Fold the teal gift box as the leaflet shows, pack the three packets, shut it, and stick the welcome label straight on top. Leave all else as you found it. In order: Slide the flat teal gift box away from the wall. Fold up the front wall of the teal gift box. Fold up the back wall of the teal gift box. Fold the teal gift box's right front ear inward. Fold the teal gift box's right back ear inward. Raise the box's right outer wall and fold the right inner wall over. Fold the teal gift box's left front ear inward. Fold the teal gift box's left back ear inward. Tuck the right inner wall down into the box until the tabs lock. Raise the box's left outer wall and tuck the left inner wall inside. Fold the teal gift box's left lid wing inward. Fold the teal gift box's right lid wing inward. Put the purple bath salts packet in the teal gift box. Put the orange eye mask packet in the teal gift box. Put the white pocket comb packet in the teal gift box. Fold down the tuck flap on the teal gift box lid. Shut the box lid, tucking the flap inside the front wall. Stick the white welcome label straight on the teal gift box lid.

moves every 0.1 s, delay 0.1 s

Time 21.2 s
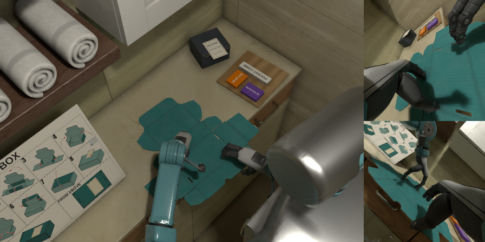C557 R528781386460587530431450552070t515505625i521590625m504590625e638753364 L487783396494600500482499402076t515499624i521408625m504408625e475745303

R492508511e492504507 L499518499
R492500511e492504507 L498519497498500500500i500497500
R494492508e494503507 Lt501497500i501496500
R496483505e496501507 L498519496t501496501i501495500m500498500
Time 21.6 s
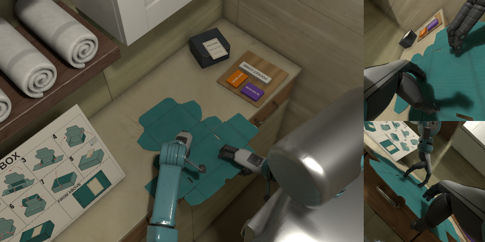C557 R526785389460587530431450552070t515505625i521590625m504590625e635755367 L488784397495600502482501402077t515502624i520411625m504408625e475746303

R496477505e495501508 Lt501495501i501494500
R493474509e491503511
R489475514500502499500t499504500e484506511 Lt501494501i501493500
R486478519499506499500t499506500e475510506
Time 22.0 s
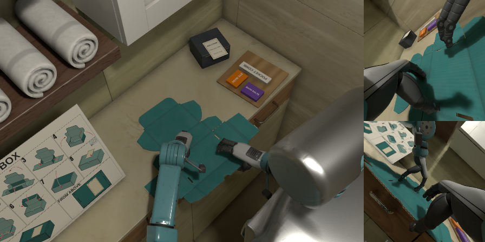C557 R524777391460587530431450552074t516500624i521590625m504590625e633755370 L488784397495600502482501402077t515501624i520411625m504407625e475746303

R484485523497510496500e465513503 Lt501494501i502492500m500501500
R481494527493512492500t499508500e454514505 Lt501493501m500501500
R480501528490511490500 Li502492499
R482508525489510490500t500510501 Li502492499
